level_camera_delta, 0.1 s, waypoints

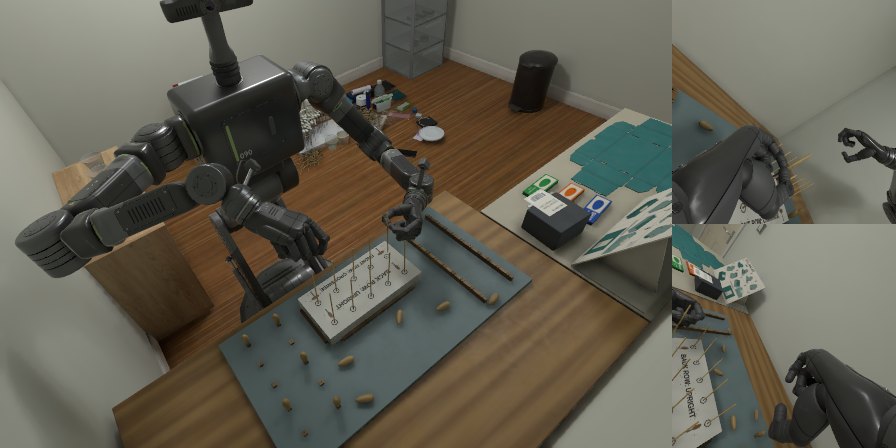R -113 580 465, 24 94 -23, 93 -29 -22, 19, tips 16 23 106, 17 70 107, 6 44 74, -10 40 66, -21 39 59. L 50 711 651, -87 -16 -47, -48 3 87, 0, tips 18 -39 106, 20 -52 108, 6 -45 65, -10 -42 57, -22 -41 52. Base. Camera 878, -7 72 69, 100 10 0

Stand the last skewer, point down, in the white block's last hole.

R500500500500502500501t500500500i500501501m500500500r500500501l500500500 L499504500501500499501t500496498i500503498m500500500r500500500l501501501 B500500500
